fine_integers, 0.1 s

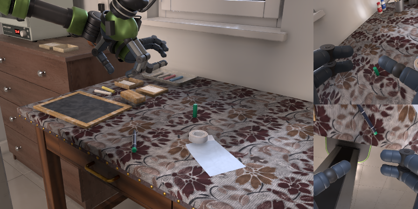R 240 -129 201, 0 0 -100, 28 -96 0, 40, tips 0 -29 129, 12 28 130, -12 28 130. L 453 -96 200, 69 -68 -24, -71 -56 -43, 33, tips 0 26 130, 12 -24 130, -12 -24 130. Camera -262 -691 418, 69 62 -37, 66 -75 -1
23973,-12891,20058,-31078,-4519,12,3951,0,-2911,12933,1151,2750,13047,-1152,2750,13047,45290,-9637,19961,18910,-13544,18044,3335,0,2599,12955,1151,-2446,13014,-1152,-2446,13014

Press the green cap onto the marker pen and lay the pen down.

23963,-12839,19017,-31079,-4551,12,4008,0,-2907,12927,1151,2780,13058,-1152,2780,13058,45278,-9584,18953,18909,-13547,18048,3338,0,2612,12939,1151,-2455,12983,-1152,-2455,12983
